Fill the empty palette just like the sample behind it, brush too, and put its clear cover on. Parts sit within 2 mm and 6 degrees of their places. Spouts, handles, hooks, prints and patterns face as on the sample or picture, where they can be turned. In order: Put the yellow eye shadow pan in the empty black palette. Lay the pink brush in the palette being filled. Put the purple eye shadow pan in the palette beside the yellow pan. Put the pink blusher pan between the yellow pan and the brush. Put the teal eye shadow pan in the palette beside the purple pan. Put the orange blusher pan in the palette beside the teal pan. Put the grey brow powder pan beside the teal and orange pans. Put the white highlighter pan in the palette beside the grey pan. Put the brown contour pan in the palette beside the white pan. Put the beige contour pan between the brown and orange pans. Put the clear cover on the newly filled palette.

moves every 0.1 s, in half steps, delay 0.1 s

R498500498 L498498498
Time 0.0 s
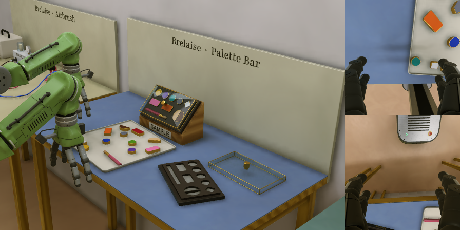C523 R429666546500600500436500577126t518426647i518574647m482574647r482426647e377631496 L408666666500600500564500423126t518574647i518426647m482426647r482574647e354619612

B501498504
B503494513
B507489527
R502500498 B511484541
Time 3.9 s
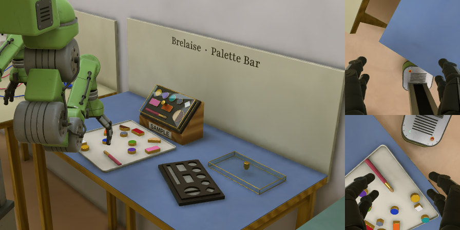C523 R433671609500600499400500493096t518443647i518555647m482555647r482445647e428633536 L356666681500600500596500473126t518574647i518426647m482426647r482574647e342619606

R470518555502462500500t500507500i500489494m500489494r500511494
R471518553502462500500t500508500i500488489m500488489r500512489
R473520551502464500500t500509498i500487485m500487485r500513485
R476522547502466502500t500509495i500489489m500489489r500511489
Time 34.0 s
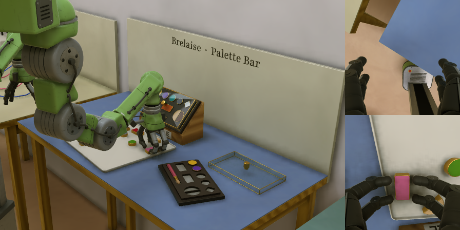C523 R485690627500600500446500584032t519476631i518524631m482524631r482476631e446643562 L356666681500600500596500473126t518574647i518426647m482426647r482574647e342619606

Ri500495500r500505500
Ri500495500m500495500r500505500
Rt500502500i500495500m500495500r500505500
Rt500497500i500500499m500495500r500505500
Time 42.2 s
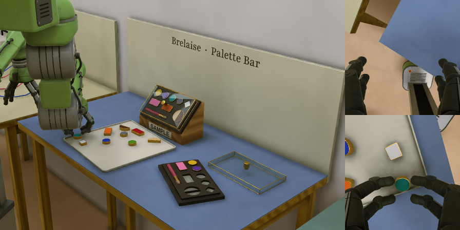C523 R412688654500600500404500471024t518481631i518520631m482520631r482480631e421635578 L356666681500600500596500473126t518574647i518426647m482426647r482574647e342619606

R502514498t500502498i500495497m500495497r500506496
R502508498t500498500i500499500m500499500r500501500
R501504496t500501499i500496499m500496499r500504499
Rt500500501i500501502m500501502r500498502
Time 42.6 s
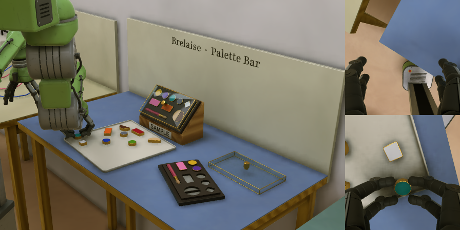C523 R412691654500600500404500471020t518481630i518517629m482517629r482484629e421636578 L356666681500600500596500473126t518574647i518426647m482426647r482574647e342619606

Rm500501501
hold
Rt500503500i500498500m500498500r500502500
R502500498t500505500i500495500m500495500r500505500
Rt500505500
R500500498t500504500i500495500m500495500r500505500
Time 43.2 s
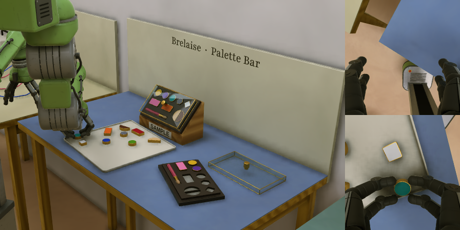C523 R412691654500600500404500471016t518484630i518516630m482516630r482484630e421636578 L356666681500600500596500473126t518574647i518426647m482426647r482574647e342619606

Rt500503500i500495500m500495500r500505500
Rt500503500i500495500m500495500r500505500
Rt500503500i500495500m500495500r500505500
Rt500505499i500494499m500494499r500506499
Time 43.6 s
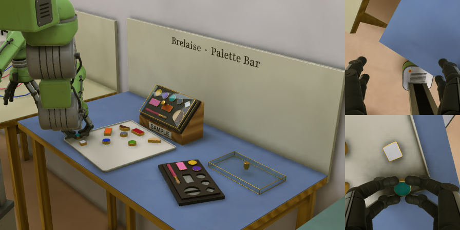C523 R412691654500600500404500471009t518487631i518512631m482512631r482488631e421636578 L356666681500600500596500473126t518574647i518426647m482426647r482574647e342619606

Rt500505499i500493499m500493499r500507499
Rt500506499
R503500496m500493498r500507498
R503482496t500507498
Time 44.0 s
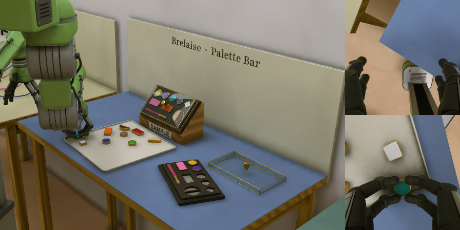C523 R412690654500600500404500471008t518488633i518511633m482511633r482489633e421636578 L356666681500600500596500473126t518574647i518426647m482426647r482574647e342619606

R509462493t500507498i500493497r500507497
R533452476t500503497i500494496m500494496r500506496
R561460454t500505496i500490494m500490494r500510494
R583474440
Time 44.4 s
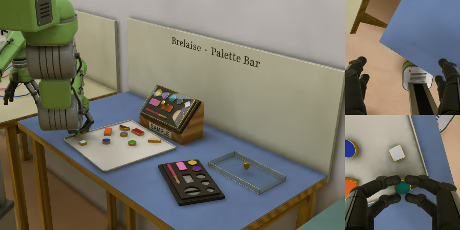C523 R414684653500600500404500471005t519490633i518511634m482511634r482489634e422635576 L356666681500600500596500473126t518574647i518426647m482426647r482574647e342619606

R593488436
R598496432
R598500434
R598500434
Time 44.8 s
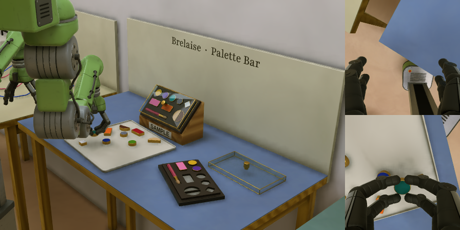C523 R433681640500600501404500471006t519490632i518511634m482511633r482489634e429637565 L356666681500600500596500473126t518574647i518426647m482426647r482574647e342619606

R596500434
R596500434
R598500432
R598500432
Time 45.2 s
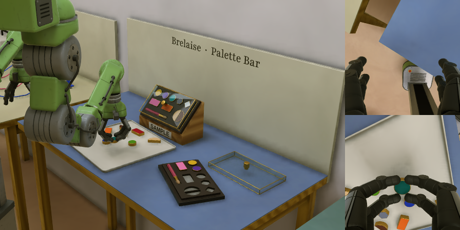C523 R452681627499600500404500471005t519490632i518511634m482511633r482489634e434639554 L356666681500600500596500473126t518574647i518426647m482426647r482574647e342619606

R596500432
R596500434
R598500434
R596500434
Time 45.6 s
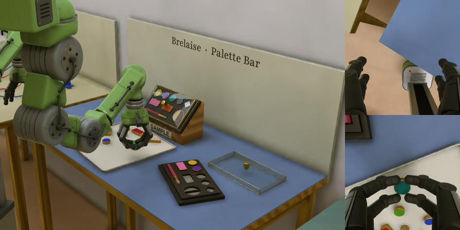C523 R473681613499600500404499471005t519490632i518511634m482511633r482489634e437638547 L356666681500600500596500473126t518574647i518426647m482426647r482574647e342619606

R596500434
R596500432
R596498434
R596498434
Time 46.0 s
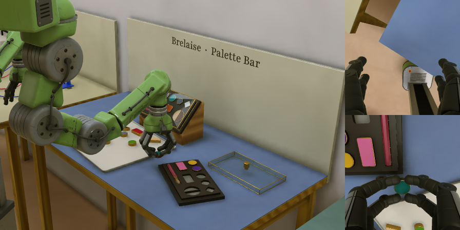C523 R493681600499600500404499471005t519490632i518511634m482511633r482489634e442637544 L356666681500600500596500473126t518574647i518426647m482426647r482574647e342619606

R593498436
R589500437
R583502440
R569506449
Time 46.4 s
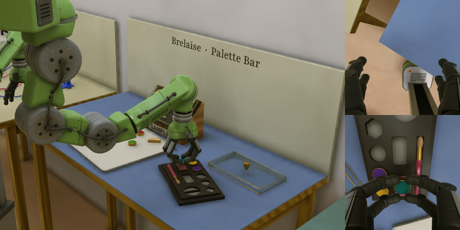C523 R513681586499600500404499471005t519490632i518511634m482511633r482489634e450635544 L356666681500600500596500473126t518574647i518426647m482426647r482574647e342619606

R556508461
R536514475
R520514485
hold
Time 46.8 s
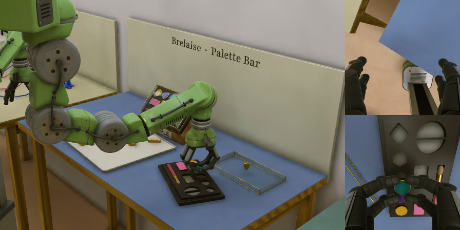C523 R525683578499600500404499471005t519490632i518511634m482511633r482489634e457635544 L356666681500600500596500473126t518574647i518426647m482426647r482574647e342619606

hold
R498498498
hold
hold
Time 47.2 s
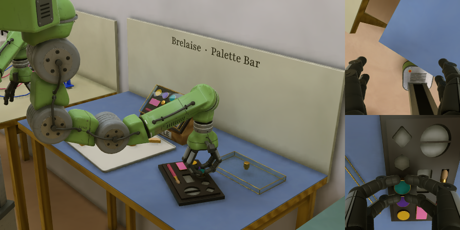C523 R526685577500600500404500471005t519490632i518511634m482510633r482489634e458635544 L356666681500600500596500473126t518574647i518426647m482426647r482574647e342619606

R498500502
R498502502
R498506500
R498508500
R498512500
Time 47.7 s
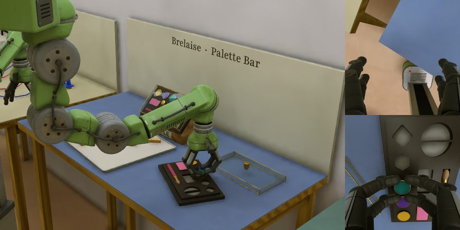C523 R526685577500600500404500471005t519490632i518511634m482510633r482489634e457635544 L356666681500600500596500473126t518574647i518426647m482426647r482574647e342619606

R498512500
hold
R500502498
hold
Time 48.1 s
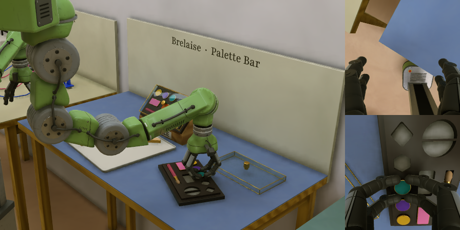C523 R526688578500600500404500471006t519490632i518512634m482510633r482490633e457636544 L356666681500600500596500473126t518574647i518426647m482426647r482574647e342619606

hold
Rt499503497i500492495m500493496r500507496
R498498498t499497498i500500496m500501497r500499497
Rt499489498i500509497m500510497r500490498
R498494500t500487500i500512498m500513498r500487498
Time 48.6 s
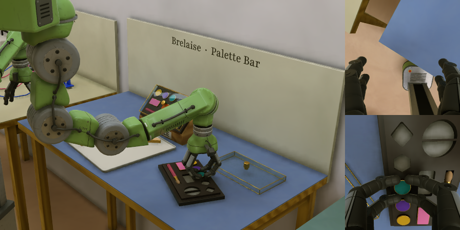C523 R526688577500600500404500471007t519489632i518512633m482511633r482489633e457637544 L356666681500600500596500473126t518574647i518426647m482426647r482574647e342619606

R496480503t500489500i500512499m500513499r500487499
R487466510500502500500i500507500m500507500r500493500
R465466532500504500500t500499500
R442476555500506500500t500500499i500501500
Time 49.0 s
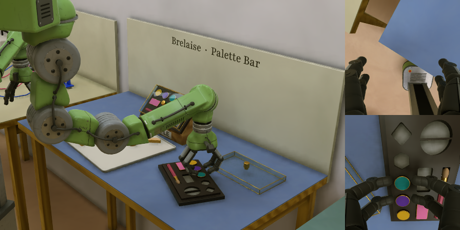C523 R525684579500600500404500472032t518476631i518523630m482523630r482476630e457635544 L356666681500600500596500473126t518574647i518426647m482426647r482574647e342619606

R428486569500506500500t500501500
R423494576500508500500
R421498578502508500500
R419498578502508502500
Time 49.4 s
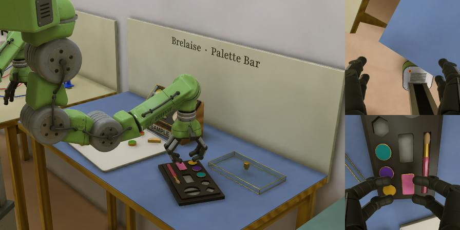C523 R512681592501600499403501476032t518476631i518524631m482524630r482476631e451636547 L356666681500600500596500473126t518574647i518426647m482426647r482574647e342619606

R421498576502508502500
R423498578502508500500
R421500576502508500500
R421498576500506502500
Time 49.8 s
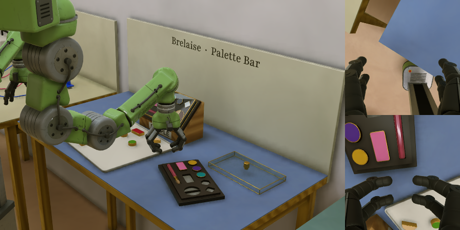C523 R495681609501600500402501482032t518476631i518524631m482524630r482476631e446637552 L356666681500600500596500473126t518574647i518426647m482426647r482574647e342619606

R421498578500506502500
R423498578502508500500
R423498576502508500500
R423498576502508500500
